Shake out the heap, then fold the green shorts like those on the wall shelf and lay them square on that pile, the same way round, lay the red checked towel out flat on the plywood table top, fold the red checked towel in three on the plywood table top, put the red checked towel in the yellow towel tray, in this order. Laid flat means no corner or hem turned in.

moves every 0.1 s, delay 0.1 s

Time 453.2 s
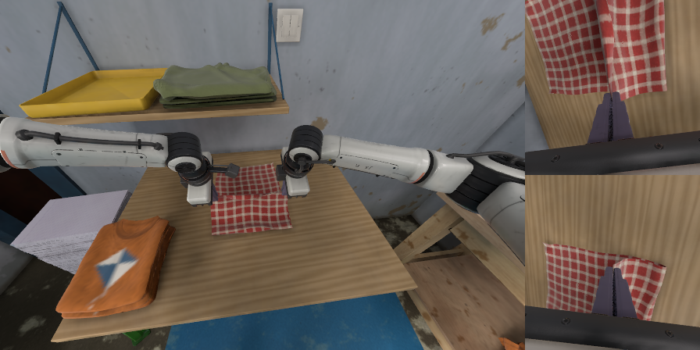C544 R518613345496593537511537408002e592553297 L459613339495593537511537408002e401524279 E494543

R499518516505500500500 L498518516504500501500
R498519516504500501500 L499518517505500500500
R498518517504500501500 L498518517505500500500
R498518516503500500500 L498518516504500500500
R499517515503500500500 L498517515503500500500e508510505
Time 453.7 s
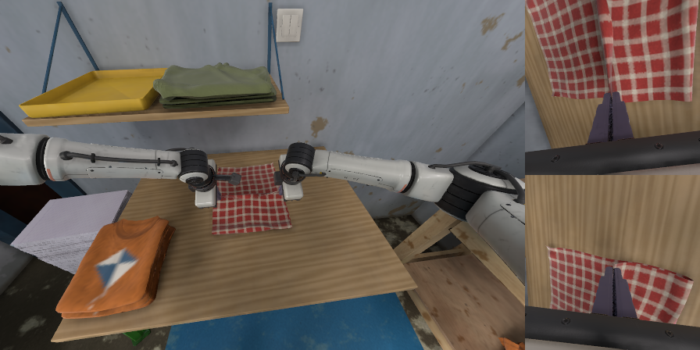C544 R516623354495590544510544411002e589558296 L458623348495590544511544411002e404531282 E494543

R499515513503500501500 L498515513502500500500
R499513511 L499513511502500500500
R499510509502500500500 L499510509
R500508506 L499508507
R500504503 L499504504501500500500
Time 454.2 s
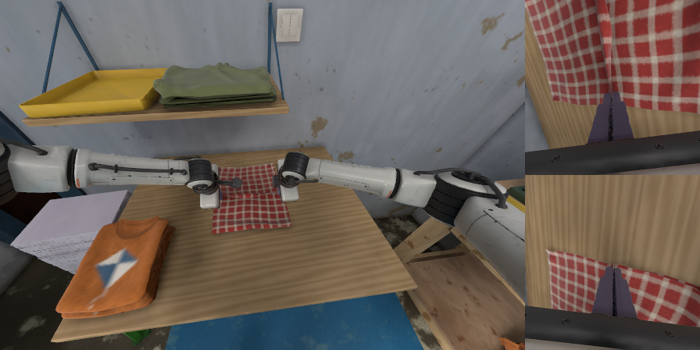C544 R516631361495588548510548413002e586562296 L457631355494588547511548413002e407537284 E494543

hold
hold
R500497497 L500497497
R501494495499500500500 L501493494
R501489492 L501489491499500500500
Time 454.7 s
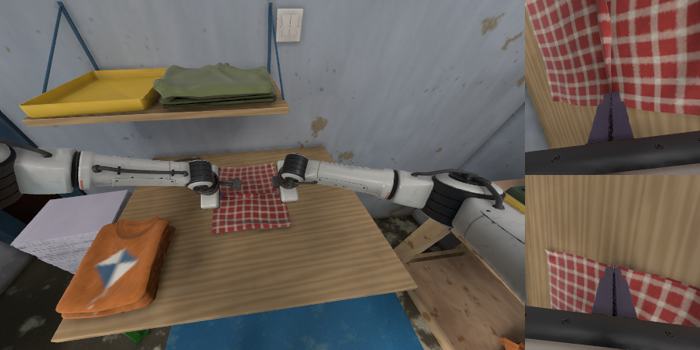C544 R516632362495588548510548413002e586562296 L457632355495588548511548413002e407537284 E494543

R501486489498500500500 L501487489497500500500
R501484486497500500500 L502484486497500500500
R501482485497500500500 L502482484497500500500
R501481483497500500500 L501481483497500500500
R502481482496500499500 L502480483496500500500e495482495
